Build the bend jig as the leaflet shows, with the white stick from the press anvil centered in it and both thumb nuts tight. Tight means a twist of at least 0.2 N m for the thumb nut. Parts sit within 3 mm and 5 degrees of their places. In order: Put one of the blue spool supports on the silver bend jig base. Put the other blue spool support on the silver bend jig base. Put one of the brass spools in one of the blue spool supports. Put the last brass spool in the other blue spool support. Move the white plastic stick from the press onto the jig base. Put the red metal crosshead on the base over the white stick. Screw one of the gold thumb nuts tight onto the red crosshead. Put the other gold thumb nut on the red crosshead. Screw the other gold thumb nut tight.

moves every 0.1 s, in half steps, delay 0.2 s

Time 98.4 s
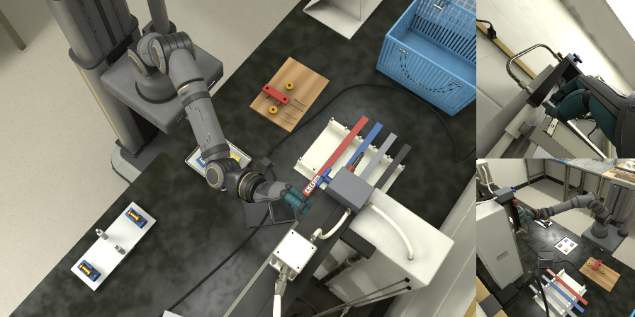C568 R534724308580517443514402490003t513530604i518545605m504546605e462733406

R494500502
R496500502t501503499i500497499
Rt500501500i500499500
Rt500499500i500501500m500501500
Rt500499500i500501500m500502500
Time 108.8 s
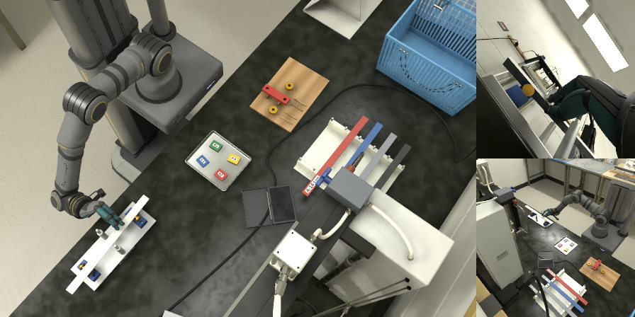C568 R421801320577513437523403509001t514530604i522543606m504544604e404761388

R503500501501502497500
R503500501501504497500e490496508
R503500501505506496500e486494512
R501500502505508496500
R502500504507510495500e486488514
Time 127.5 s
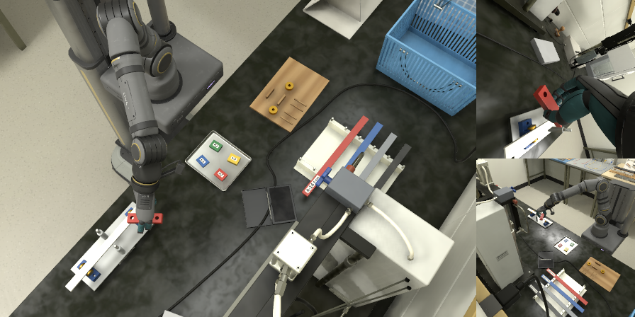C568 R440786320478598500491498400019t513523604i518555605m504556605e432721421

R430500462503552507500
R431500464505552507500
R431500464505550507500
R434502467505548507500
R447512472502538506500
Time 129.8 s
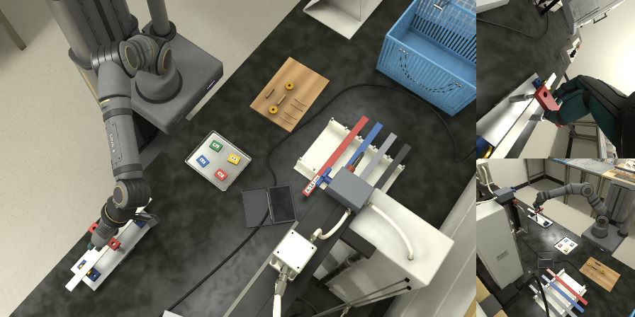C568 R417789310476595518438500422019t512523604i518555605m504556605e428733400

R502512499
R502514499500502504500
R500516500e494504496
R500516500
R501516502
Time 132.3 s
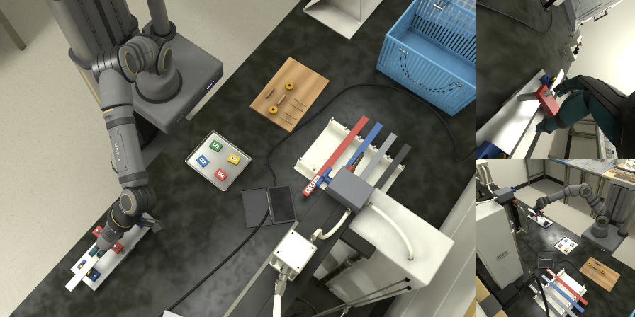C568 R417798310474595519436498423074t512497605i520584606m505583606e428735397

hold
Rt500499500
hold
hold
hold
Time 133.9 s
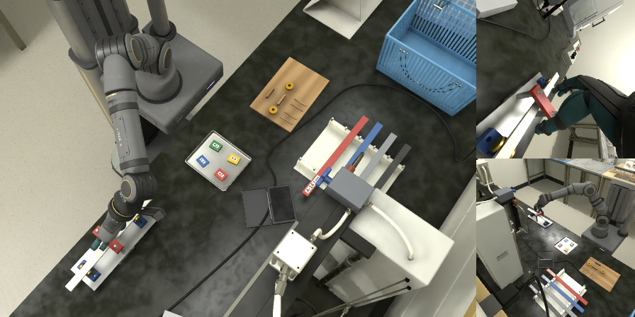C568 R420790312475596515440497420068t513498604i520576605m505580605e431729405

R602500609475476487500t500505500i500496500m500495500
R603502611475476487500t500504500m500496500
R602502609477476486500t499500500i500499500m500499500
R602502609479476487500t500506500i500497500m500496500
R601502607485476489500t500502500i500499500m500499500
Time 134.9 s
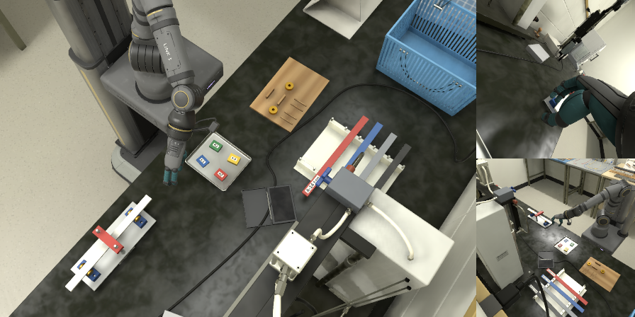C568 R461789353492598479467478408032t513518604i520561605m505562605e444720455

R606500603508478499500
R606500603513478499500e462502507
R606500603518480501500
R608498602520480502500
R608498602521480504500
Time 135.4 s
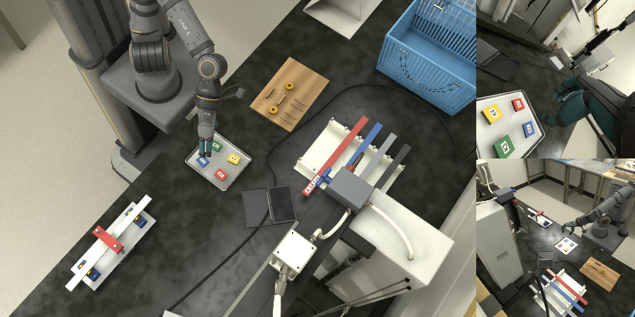C568 R480789371497598479479479404035t513516604i520563605m505563605e439724467

R608500602523478503500
R608506602523478503500
R605516601521476504500
R597536592517474499500
R583554578512474497500
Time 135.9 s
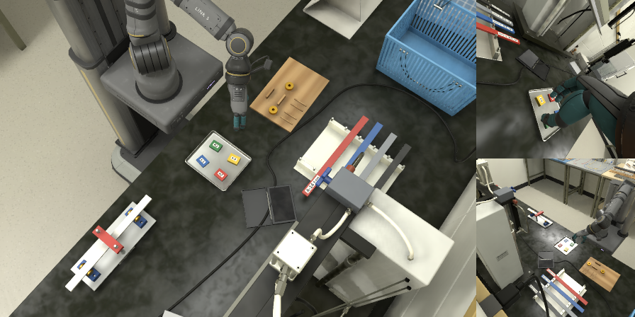C568 R503789393497600493495492400035t513516604i520563605m505563605e438721460

R562562561508476494500
R546560543504480494500
R529542527502486495500
R514524514
R506510504
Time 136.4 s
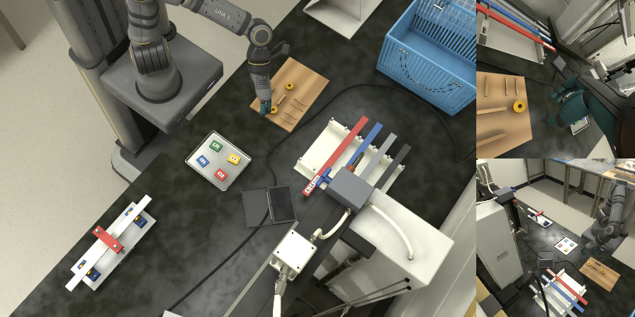C568 R518799408498600499511499401035t513516604i520563605m505563605e443719446

hold
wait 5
R498500496
hold
hold
hold
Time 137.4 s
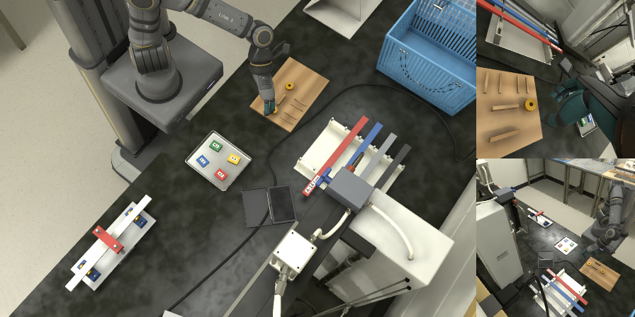C568 R520802410500600500514500401035t513516604i520563605m505563605e445719443

R513508499
R525518503502500499500
R533530501
R531536502
R522538501
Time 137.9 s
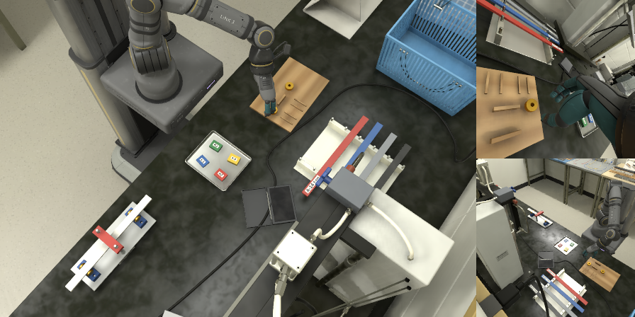C568 R521803410500600500514500401035t513516604i520563605m505563605e446719437

R513538501
R506536500
R503532501
R500522500
R500512500
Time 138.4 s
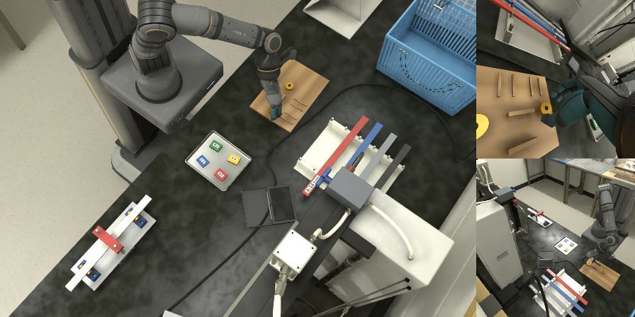C568 R526810410500600500514500401035t513516604i520563605m505563605e453722423

hold
Rt500502500i500497500m500498500
Rt500505500i500495500m500496500
Rm500496500
Rt500504500i500495500m500496500
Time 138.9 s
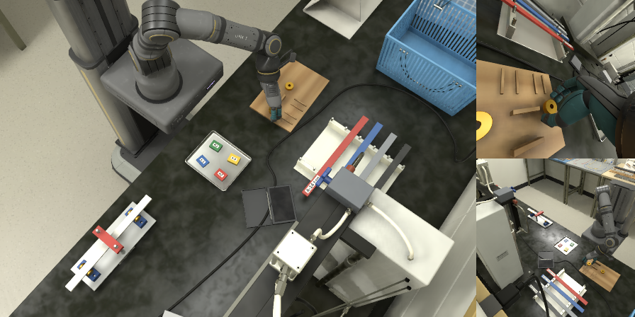C568 R526813411500600500514500401034t513516604i520563605m505563605e455723422

Rt500504500i500496500m500496500
Rt500504500m500496500
Rt500504499m500499499
Rt501508498i499496499m500498499
Rt501510497i499495498m500497498
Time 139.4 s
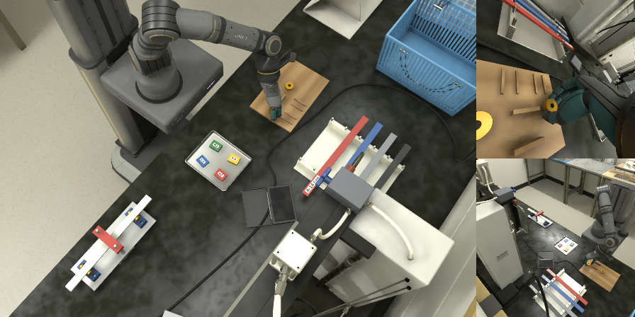C568 R526813411500600500514500401023t513521605i520556605m505557605e455723422

Rm500496499
Rt501510498i499493499m500495499
Ri499493499
hold
hold
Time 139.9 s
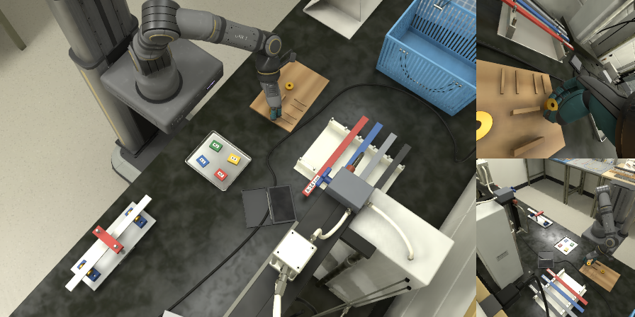C568 R526813411500600500514500401021t513523604i520556605m505557604e455723422

hold
R498478494500498500500
R492456492500494500500e464482533
R480442483503492501500e442472570
R463446470505490502500t500509498i499495498e437470628
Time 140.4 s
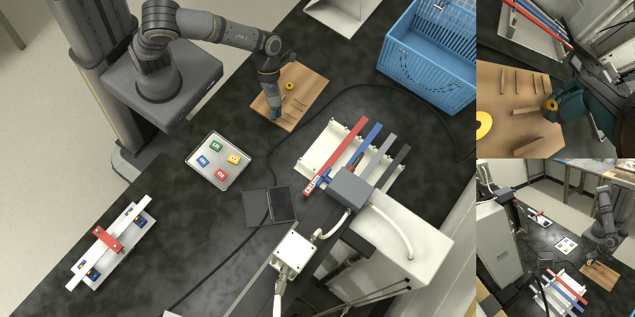C568 R526813411500600500514500401020t513523604i520555606m505556605e455723422

R442460449510488504500e442482672
R425472430514486503500
R412474413518486501500t501512497i499494499
R401474405520484500500t502513496i499493498m500495498
R394476401520484502500
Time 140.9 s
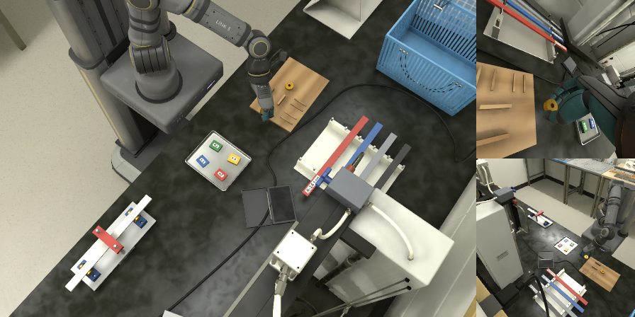C568 R519804406497600504520505402021t512523604i520555605m505556605e444719446

R391480400521482504500t502514496i499492498m500494498
R388482399521482504500
R386482398519482505500
R386482398517482504500
R384484399512482504500
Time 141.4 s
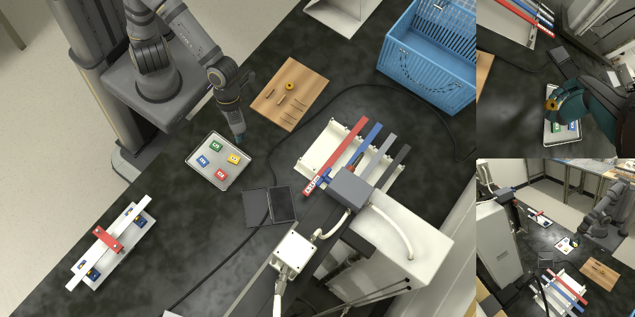C568 R497800386495598519531520407020t513523604i520555605m505556605e437719452

R385484401510482502500
R385484401507482501500t501512497
R385484401503482501500
R385484401500482500500
R385484403495482498500
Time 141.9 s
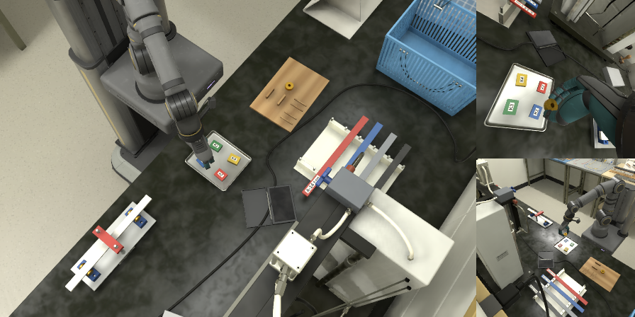C568 R474796367491596528542529414020t513523604i520555605m505556605e436718444

R385482403492482497500i499493498m500495499
R386482405489480494500t501511497
R385482403486480493500i499494498
R384482405483480490500
R384484405481482491500t502510498i499494499m500496499e479524418
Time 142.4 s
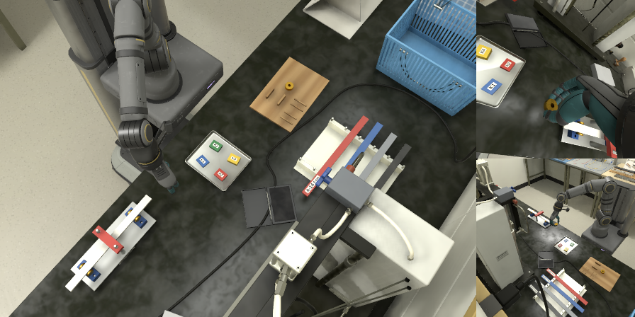C568 R451793348490596525553526419020t512523604i520555605m505556605e437719431

R384482405480482489500
R384484405480482489500
R387484406479482487500t501508498i499495498
R391486411480482489500t501507499i499496499m500497499
R408494426483484490500t501506499m500498499
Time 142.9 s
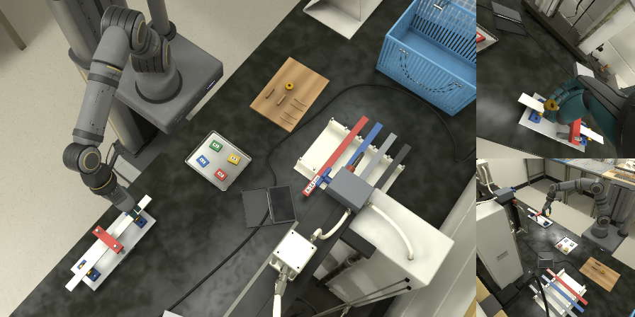C568 R428789329495599512564513424020t513523604i520555606m505556605e433723414

R432504446486488493500i500496499
R460508467t500505499
Ri500497499
hold
R499500498498500501500
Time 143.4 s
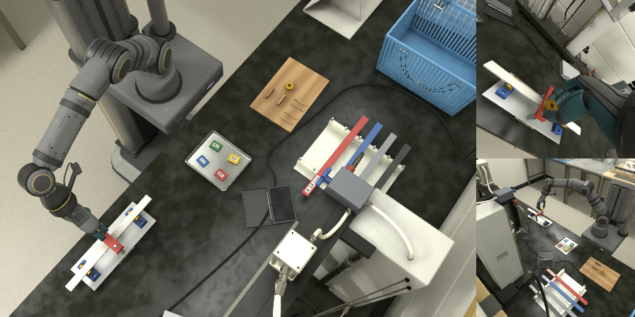C568 R411788316500600502572501430021t513522605i520555606m505556605e424733400

hold
hold
Ri499496499
Rt501506498
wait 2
Rt501509498i499495499m500496499
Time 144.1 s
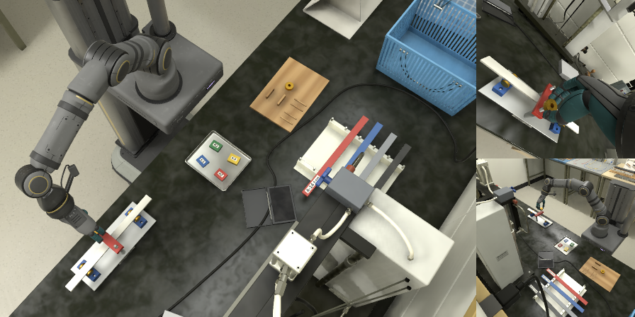C568 R410789315500600500572500431021t513522605i520555605m506556605e423734400

Rt502513497i499493498m499494498
Rt502515496i499492498
R503498501t501514497
Rt501512497i499493498
Rt501511497
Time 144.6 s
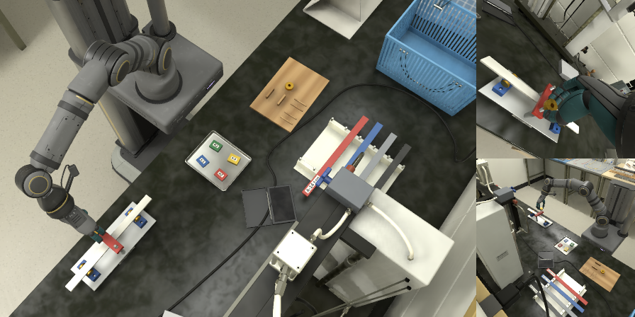C568 R410789315500600500572500431020t513523604i520555605m505556605e423734400

Rt501509498i499494499m501496499
Rt501508498i499495499
Rt501507498m500497499
Rt501506499i499496499m500497499
R502502499t500505499m500498499
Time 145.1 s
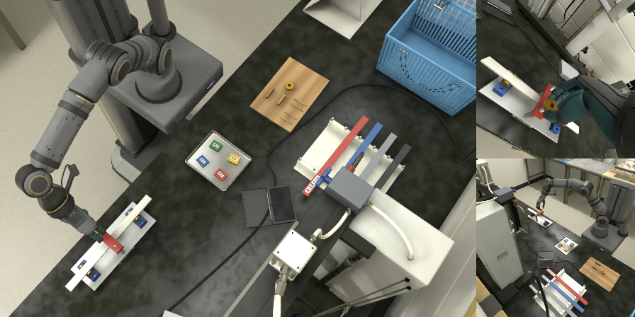C568 R410789315500600500572500431020t513523604i521555606m505556605e423734400

R501506502497500499500i499497499
R500510504493500499500t500505499
R500512504492500497500
R499514503t501507499i499496499
R500516500t501508498m500497499
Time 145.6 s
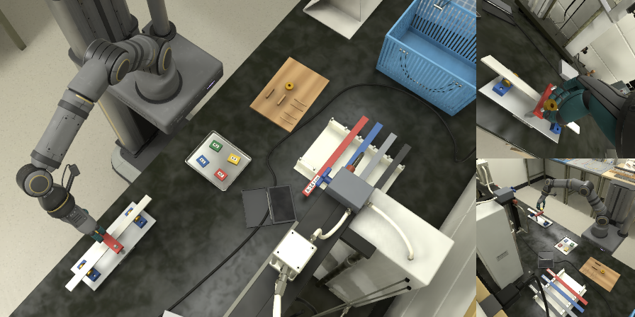C568 R410790315501600498572498431021t513522605i520555605m505556605e423733401

R500516500i499495499
R502514499
hold
Rt501508498m500496499
R502500499t501509498
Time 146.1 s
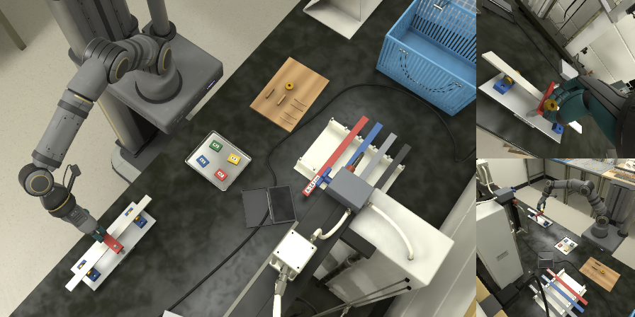C568 R409792315502600496572496431021t513522604i520555606m505556605e423733401

Rt501510498
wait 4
R502500499503500503500t501508498
R503500497508508503500m500497499
R503502497508546503500t500507499
R504502498505588502500i500496499
R502502499503622501500m500498499
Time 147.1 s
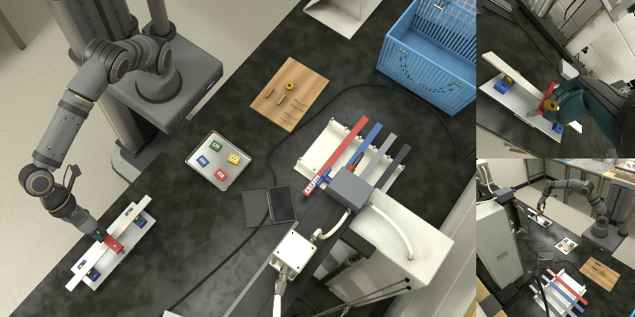C568 R410792315501600498572498430021t513522604i520555606m505556605e423733401

R501502502501638502500t501507498
R500502500500642500500t503506499i499498500
R502502499498640501500t503504499i499498499m500498500
R502502499496640502500t503506499i499496499m500496499
R501500497497644503500t502507499i499494499
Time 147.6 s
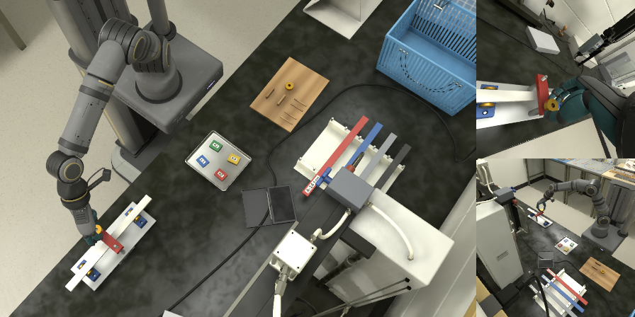C568 R410793315500600502505502400021t512523604i521555606m506556605e434725410

R501496497497646503500t502508498i499493498m499495498
R501494497498650505500t502509498
R501494497499650507500t501508498i499494498m500496499
R502494499499648507500t501507498i499496499m500497499
R502496499500614506500t500503500i500498500m500499500
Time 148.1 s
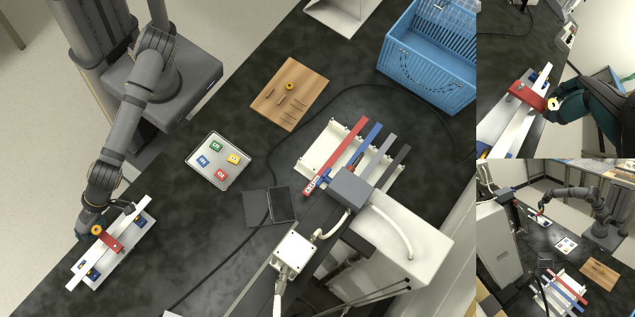C568 R410793315503600501420503440020t513523605i521555605m505556605e454731405

Rt501500500i500501500m500501500
R503498501501496502500t501500500i500502500m500501500
R503498501501430502500t501499500i500503500m500502500
R501500502500384500500t501499500m500502500
R501502502500362500500t501499500i500502500
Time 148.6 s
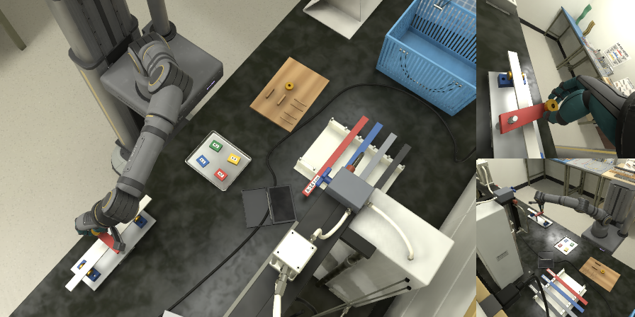C568 R410793315500600500400500501023t512521605i521556605m505557605e459745392

R503504501500354500500
R503502501498352501500m500499500
R503498501498354501500i500501500
R501492502496358502500m501500500
R500488500494360500500t499500500i499501500m500501500
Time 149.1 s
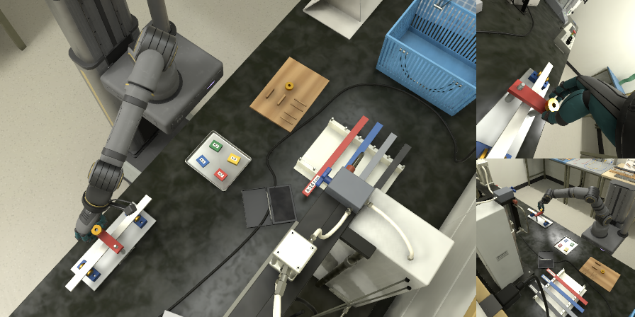C568 R410794315502600502435503424027t513520605i521558605m505559605e449728408

R499488498493358499500m500501500
R500490496495354498500
R500492496494350496500t500502500i500499500m500499500
R500494496496378495500
R499496498496422495500t500506498i500497499m500497499
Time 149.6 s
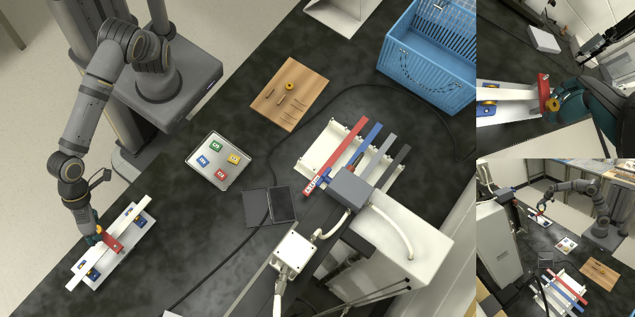C568 R410793316499600503525503403028t513520605i520560605m505559605e431726409

R500498500498490496500t501511497i499495499m500496498
R502500499499556498500t501515496i499494499m500494498
R504500498499606498500
R503500501500634500500i500495499
R503500501500640500500
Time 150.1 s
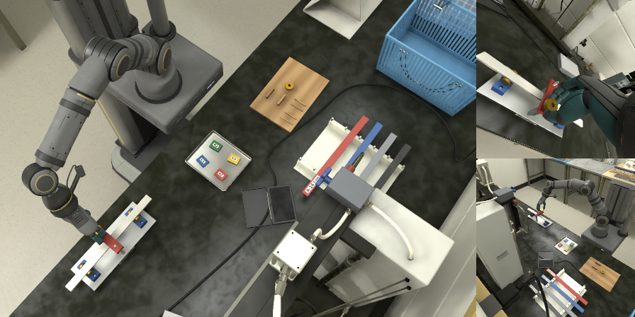C568 R409793315500600501562501421021t513523604i520556605m505556604e424731403

R502500499498638501500
R503500497498636501500
R503500497496636502500t503511497e607516486
R501498497496640502500
R500496496495644504500
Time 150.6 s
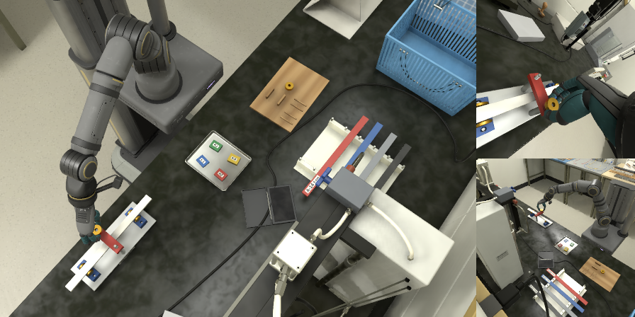C568 R410793316500600503485503401020t512524604i521557605m505557604e438725412

R500494496498648505500
R500494496499650507500
R501496497500638506500t502508498i499497499m500497499
R501498497500598506500t501502500i500499500m500499500
R502498499500542504500t501500500i500501500m500501500
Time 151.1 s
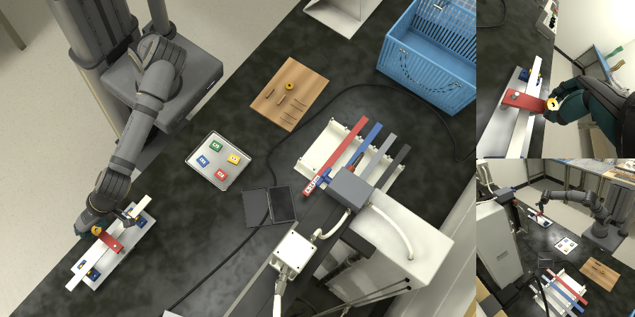C568 R410793315503600501407503465020t512523604i521556605m505556604e458736400

R500498500499470503500t501499500i500502500m500502500
R500498500500412500500i500502500
R501500502500374500500
R501500502500372500500
R503500501499406503500m500499500
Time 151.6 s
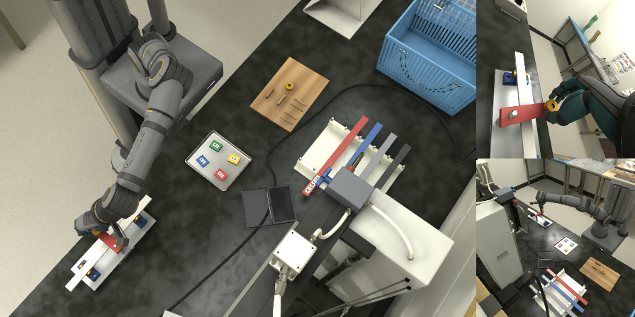C568 R410793315501600500401501485025t513521604i520558605m505558605e460741396

Rt499502499
hold
Rt499502499
hold
hold
